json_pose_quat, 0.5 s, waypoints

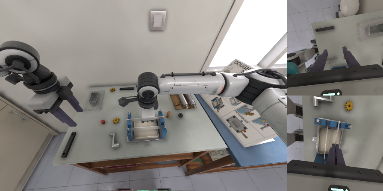R 410 -8 97, 16 2 -99, 98 8 16, 2. L 372 290 177, 0 0 -100, 100 7 0, 60. Base. Head 0 46. Camera 150 0 535, 70 0 -72, 0 -100 0
{"right": {"position": [0.410, -0.008, 0.097], "rotation": [0.052, 0.674, 0.735, 0.060], "gripper": 0.002}, "left": {"position": [0.372, 0.290, 0.177], "rotation": [0.000, -0.681, -0.732, 0.000], "gripper": 0.060}, "base": [0.000, 0.000, 0.000], "head": [-0.001, 0.800]}

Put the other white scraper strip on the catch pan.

{"right": {"position": [0.405, -0.010, 0.095], "rotation": [0.050, 0.674, 0.735, 0.056], "gripper": 0.000}, "head": [-0.003, 0.800]}
